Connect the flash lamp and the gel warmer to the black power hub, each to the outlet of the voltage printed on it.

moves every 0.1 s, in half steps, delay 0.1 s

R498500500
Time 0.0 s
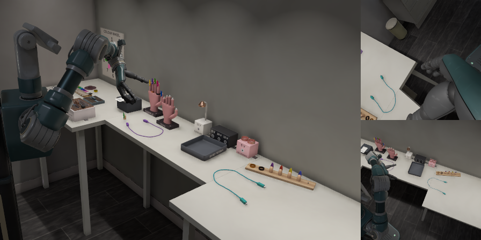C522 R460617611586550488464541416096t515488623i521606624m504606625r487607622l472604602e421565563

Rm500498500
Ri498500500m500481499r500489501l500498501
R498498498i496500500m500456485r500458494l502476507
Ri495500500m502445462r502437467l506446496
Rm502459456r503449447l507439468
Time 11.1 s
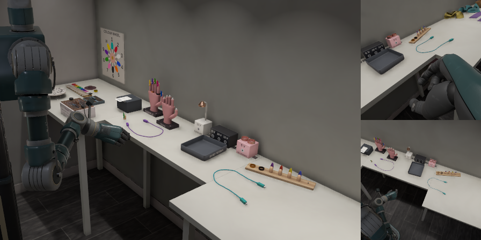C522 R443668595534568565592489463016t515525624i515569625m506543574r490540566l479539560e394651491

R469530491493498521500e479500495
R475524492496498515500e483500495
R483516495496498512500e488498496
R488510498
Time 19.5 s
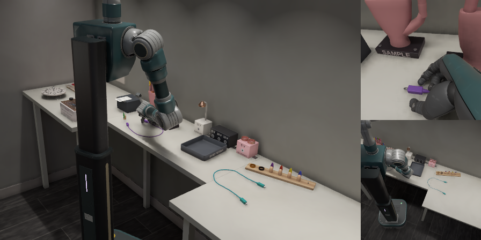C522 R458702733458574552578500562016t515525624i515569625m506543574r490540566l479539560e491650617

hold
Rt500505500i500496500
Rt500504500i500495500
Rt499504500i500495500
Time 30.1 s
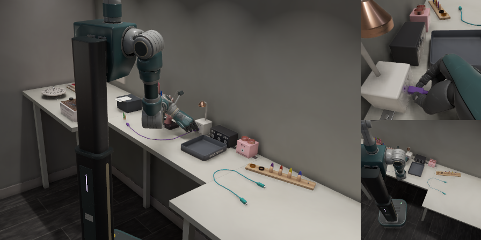C522 R527696696555576536556500417000t515538623i516559626m507545563r490543556l478542551e473653619

Rt499500500i500500501
Rt500499500i500501500
Rt500499500i499501500
Rt500498500i499501499
Rt500498500i500502499
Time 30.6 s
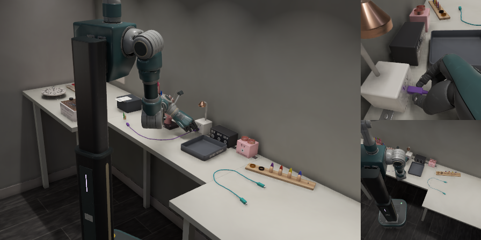C522 R527696696555576536556500417003t515536624i515562627m507545563r490543556l478542551e473653619

Rt500491500i500507499m500498503r500499502l500498502
Rt501491501i500508499m500499504r500497504l500499503
Ri499505500m500499507r500498506l501498506
Rt500496500i500501500m500500506r500499503
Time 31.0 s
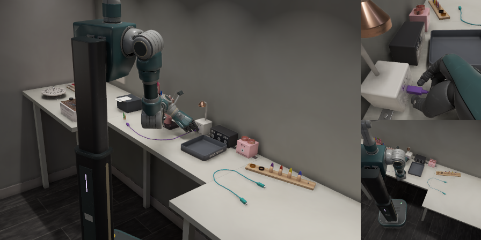C522 R527696696554576536556500417014t515528624i515569625m507544566r490541559l478540554e473653619

Rt500498500m500500503r500500502l500500503
Rm500500502r500500502l500500502
Rm500500502l500500502
R500500500r500500502
R500498500m500500502r500500502
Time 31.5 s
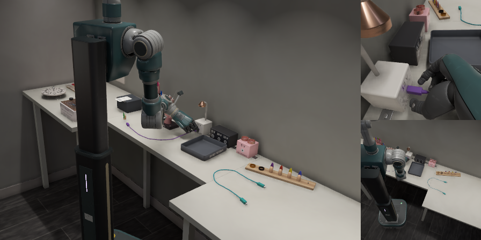C522 R527696696554576536556500417017t515525624i515569625m507544572r490540564l478539559e473653619

R498496500m499500502r500500502
R495488495
R490476488e504504485
R486462473m500500501
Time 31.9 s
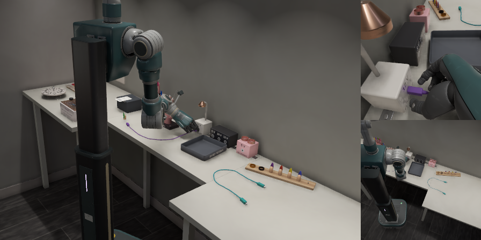C522 R527695696554576536556500417017t515525624i515569625m506543573r490540566l478539559e473653618

R483456453500498502500
R482456434
R487464419498498502500
R494476412498498500500e504498412
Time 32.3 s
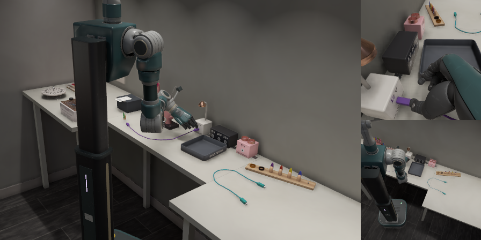C522 R524687685553576537556500417017t515525624i515569625m506543574r490540566l478539559e472654605

R503490407498496500500
R507500406
R507504406500498502500
R507504406500498502500
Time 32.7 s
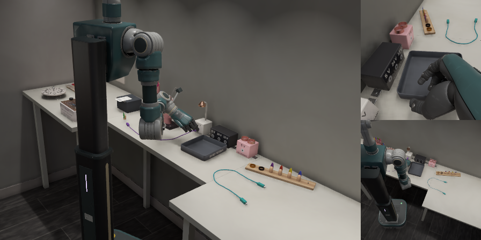C522 R524685669552577537558500419017t515525624i515569625m506543574r490540566l478539559e473653590

R509506406498498502500e509472406
R509512408498498502500e510468409
R508520414498498502500
R503522430
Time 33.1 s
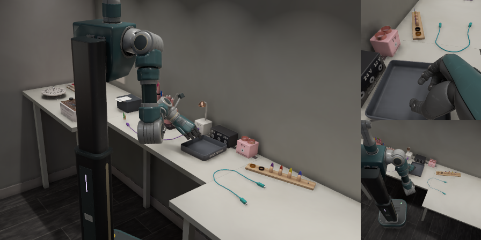C522 R526687648550578537560500420017t515525624i515569625m506543574r490540566l478539559e474646567

R502520452
R500512474500498500500
R500506488
hold
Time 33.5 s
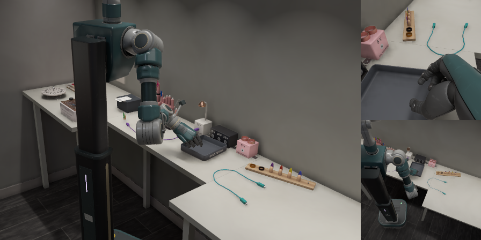C522 R527691639549579538561500421017t515525624i515569625m506543574r490540566l478539559e474643560

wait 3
R498500502
R499500504
hold
hold
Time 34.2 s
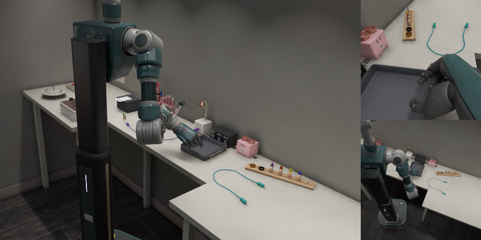C522 R527691639549579538561500421017t515525624i515569625m506543574r490540566l478539559e474643561

R498500500
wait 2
R494510497
R491522494
R487532492
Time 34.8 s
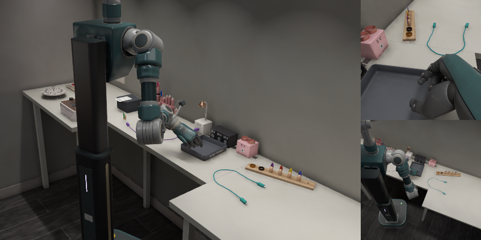C522 R527691639549579538561500421017t515525624i515569625m506543574r490540566l478539559e474643561

R487532492
R483522489
R480510487
R477502482
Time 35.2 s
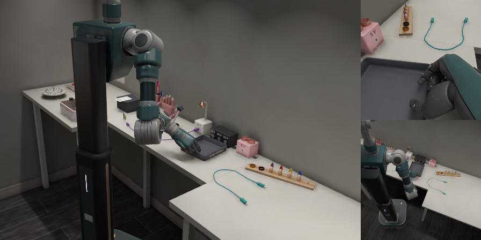C522 R524697636549579538561500421017t515525624i515569625m506543574r490540566l478539559e471642559

R475500480
R473500478e493488481
R473500479e493488481
R477500482i499499500e494488485
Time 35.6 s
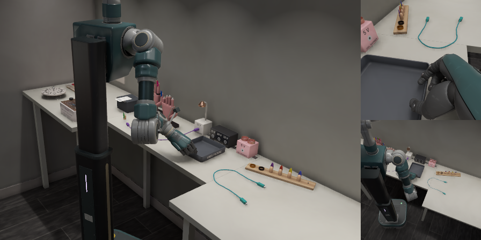C522 R519698632549579538561500421016t515525624i515569625m506543574r490540566l478539559e469640555

R482500487
hold
R496500499
Ri500499500
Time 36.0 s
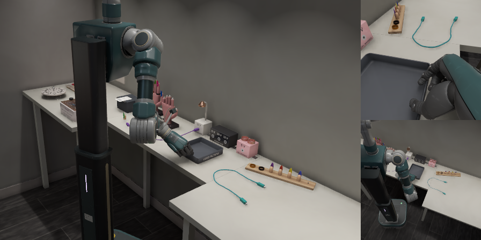C522 R516698630549579538561500421016t515525624i515569626m506543574r490540566l478539559e468638554

hold
hold
R494500497
R491500494
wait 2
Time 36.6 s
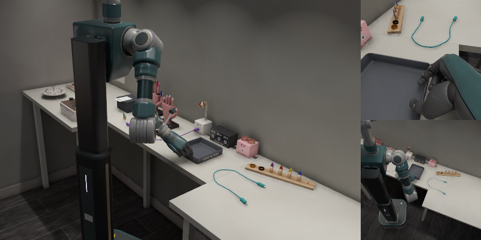C522 R516698629549579538561500421016t515525624i515569626m506543574r490540566l478539559e468638553

hold
R500494502
R501486504
R501468508
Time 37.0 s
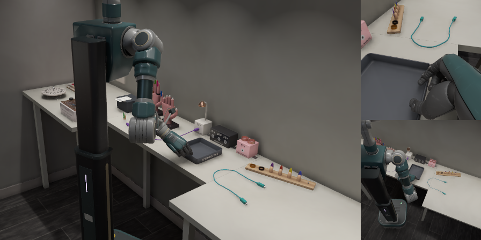C522 R515697629549579538561500421016t515525624i515569626m506543574r490540566l478539559e467638553

R498454514500498500500
R479448527500490500500
R457456540500480500500
R433468554498472500500e501506506
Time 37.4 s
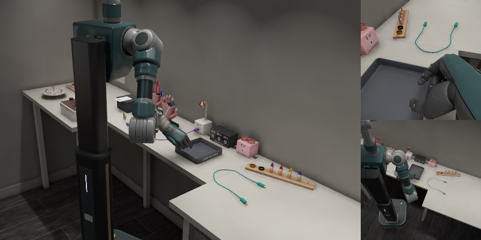C522 R513688633547579540564500423016t515525624i515569626m506543574r490540566l478539559e467638552

R421478564498466500500
R416486570500464502500
R416490572500462502500
R417494574500462500500
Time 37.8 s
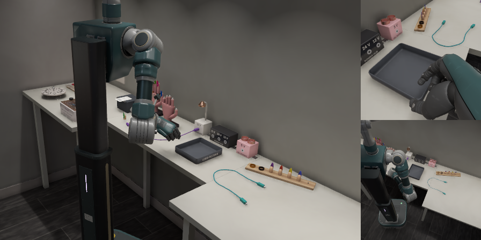C522 R495684647535580550582500443016t515525624i515569626m506543574r490540566l478539559e466640556

R419500576500462500500
R421506579500464502500e498522540
R423510579500464502500e501524545
R424514581500462502500
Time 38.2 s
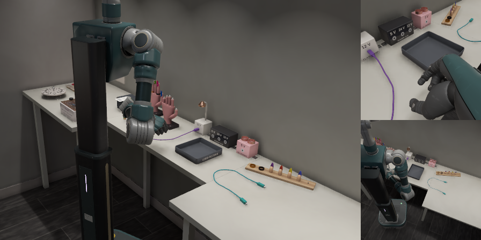C522 R478684663521580556594500465016t515525624i515569626m506543574r490540566l478539559e464645565

R426514581500462502500
R424514581500462502500
R424514581500464500500
R424514581500464500500
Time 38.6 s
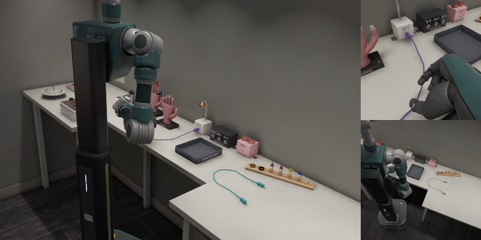C522 R463687680506580559600500491016t515525624i515569626m506543574r490540566l478539559e463650575

R424514581500462502500e500518561
R424514581500462502500e502516563
R426512581500464502500e500514567
R429512580498464500500
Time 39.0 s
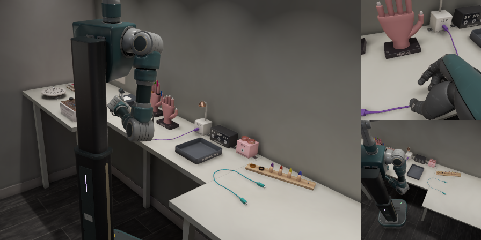C522 R449690694492580559599500513016t515525624i515569626m506543574r490540566l478539559e462652585

R432512572498466500500
R447510554500474500500
R466506535500484502500
R485502518500492500500
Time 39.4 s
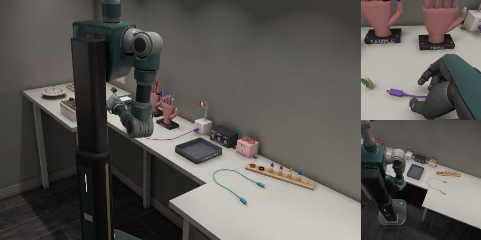C522 R437692707481581555594500533016t515525624i515569626m506543574r490540566l478539559e461654597

R493500505
hold
hold
hold
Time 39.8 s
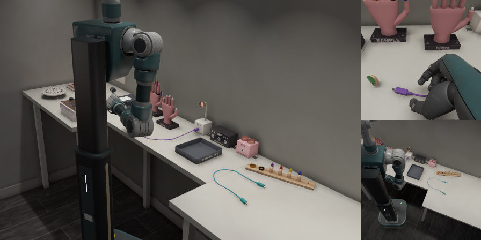C522 R435692709480581555594500535016t515525624i515569626m506543574r490540566l478539559e461654599

R500500500
R500502502
R498508512
R494518523
R492528535e517502547
R493536541500498500500e534502564
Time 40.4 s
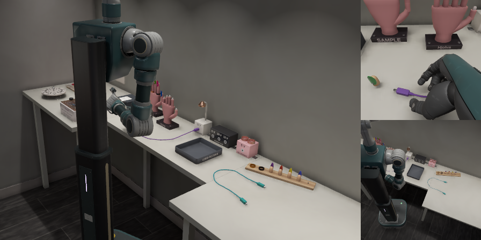C522 R435694712480581555594500535016t515525624i515569626m506543574r490540566l478539559e461654604

R496536536e535498560
R497534520e518498537
R495524507e511498522
R496516501e508498515
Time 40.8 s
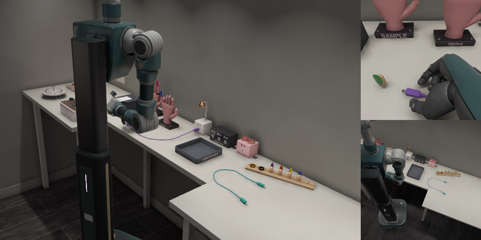C522 R434701718479581555593500536016t515525624i515569626m506543574r490540566l478539559e465654612

Re507498509
hold
Ri500501500
hold
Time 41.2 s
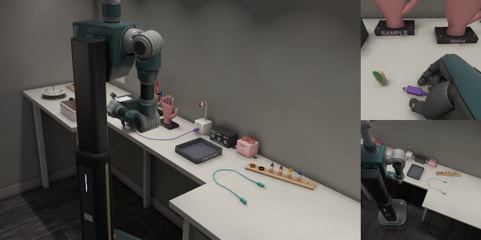C522 R434702718479581555593500536016t516525624i515569625m506543574r490540566l478539559e467654614

Rt499500500
Rt499505500i500495500
R500502500
Rt499505500i500494500
Rt499505500i500494500
Rt499505500i500494500
